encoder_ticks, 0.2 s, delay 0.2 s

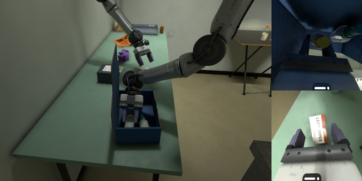R joints -1 59 -107 98 -95 -22 -82, -58 -258 880, 8 64 -76, 99 -13 0, 80. L joints 19 -1 -79 56 -27 -83 -60, 387 21 853, 61 46 -65, -60 80 0, 37. Torso joints 632. Base. Camera 766 390 1355, -62 -55 -56, -67 74 1
2040,2720,827,3161,969,1794,1111,80,2266,2034,1153,2690,1744,1100,1363,37,632,0,0,2048

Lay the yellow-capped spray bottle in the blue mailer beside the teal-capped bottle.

2052,2644,810,3046,902,1780,1216,80,2269,2002,1152,2592,1739,1159,1396,35,632,0,0,2048
